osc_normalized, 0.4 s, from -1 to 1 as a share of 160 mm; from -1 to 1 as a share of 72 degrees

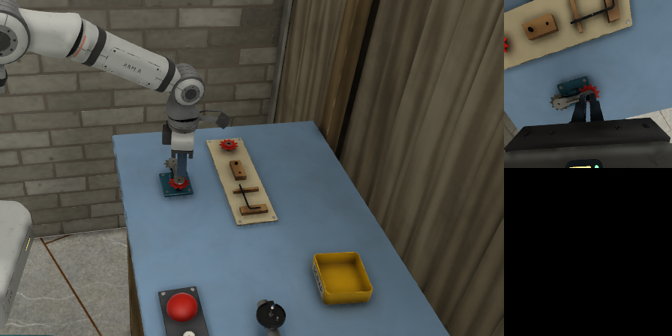R 524 178 78, 1 1 -100, 0 -100 -1, 7. Camera 529 -864 910, 12 78 -61, 99 -6 11

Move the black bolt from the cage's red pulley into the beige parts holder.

[0.240, 0.112, -0.004, 0.000, 0.000, -0.496, 1.00]
